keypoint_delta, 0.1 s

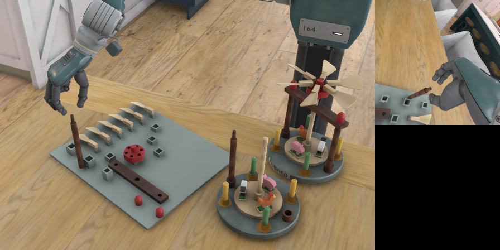R -280 663 919, -3 100 -2, -84 -3 -54, 29, tips 15 25 124, 24 68 125, 6 69 125, -10 40 66, -22 39 60. Base. Camera 869, 0 62 79, 100 0 0

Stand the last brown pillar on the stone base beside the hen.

R500504500496499497504500502t500500500i500500500m500499500r500500500l500500500 B500500500
